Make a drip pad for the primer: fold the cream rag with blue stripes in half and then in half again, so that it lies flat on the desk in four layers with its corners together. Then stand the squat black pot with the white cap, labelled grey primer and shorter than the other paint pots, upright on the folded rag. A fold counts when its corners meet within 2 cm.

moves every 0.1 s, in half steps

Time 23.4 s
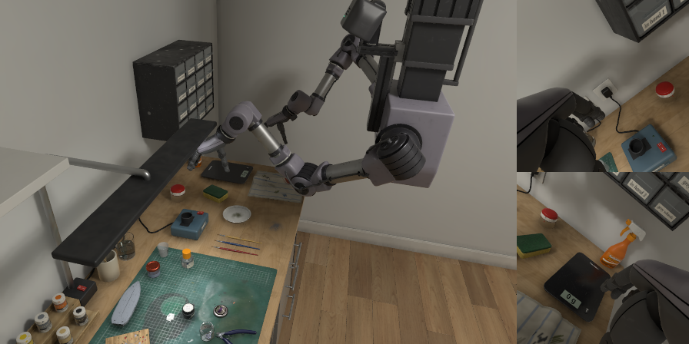C531 R526690639500600500403500523096t515488623i526605624m505606625r484606622l460602603e607589660 L467665532500600500597500476096t515512623i526395624m505394625r484394622l460398603e550670522

hold
hold
R501498504
R504498512501502502500
R506496523502502503500
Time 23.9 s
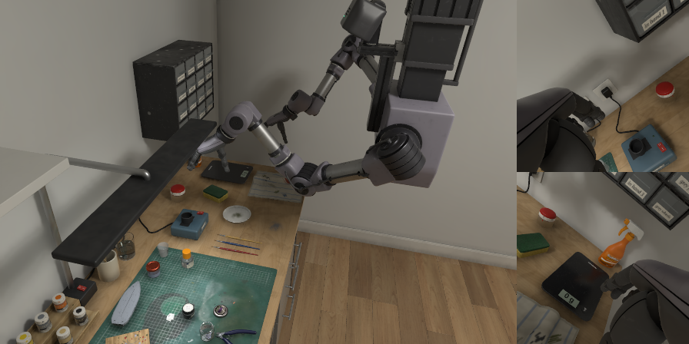C531 R526690641499600500403499524096t515488623i526605624m505606625r484606622l460602603e608589661 L467665532500600500597500476096t515512623i526395624m505394625r484394622l460398603e550670522

R508494529503502505500
R511494536506504505500
R516496540506506505500
R520498542506506505500
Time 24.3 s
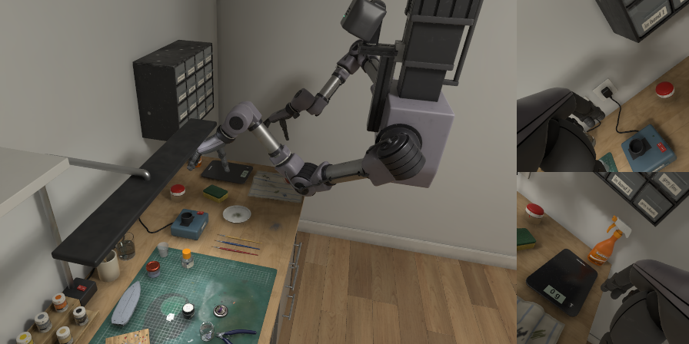C531 R529689649496600504404495527096t515488623i526605624m505606625r484606622l460602603e617596665 L467665532500600500597500476096t515512623i526395624m505394625r484394622l460398603e550670522

R525502546505506504500
R529508546507506503500
R532514543506506501500
R535520537504504499500
